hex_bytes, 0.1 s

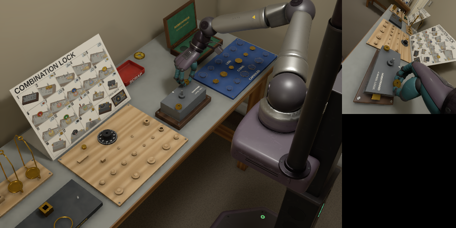R 67 1185 1350, 1 100 0, -83 1 -56, 17, tips 15 30 124, 24 63 125, 6 62 125, -11 42 56, -22 41 51. Base. Camera 1272, 0 71 70, 100 0 0

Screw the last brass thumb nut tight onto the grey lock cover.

7FC7FC80080D7F49DBFAA800800800800800800800800800800800800800800800800800800
